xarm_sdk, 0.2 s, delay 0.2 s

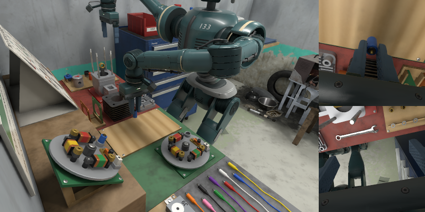R 357 -322 259, 0 0 -100, 0 -100 0, 110. L 452 48 73, 0 -1 -100, 100 0 0, 17. Base. Camera 805 614 525, -54 -64 -54, -78 62 5
right.set_servo_cartesian([356.6, -322.3, 259.2, -180.0, 0.0, 0.0])
right.set_gripper_position(850)
left.set_servo_cartesian([451.9, 48.0, 73.4, 179.8, 0.3, 89.8])
left.set_gripper_position(128)
base.move(0.0, 0.0, 0.0)

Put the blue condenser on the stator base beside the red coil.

right.set_servo_cartesian([356.4, -322.0, 259.4, -180.0, 0.0, 0.0])
left.set_servo_cartesian([406.6, 124.5, 98.2, 180.0, 0.3, 89.7])
left.set_gripper_position(1)
base.move(0.1, 0.0, 0.0)
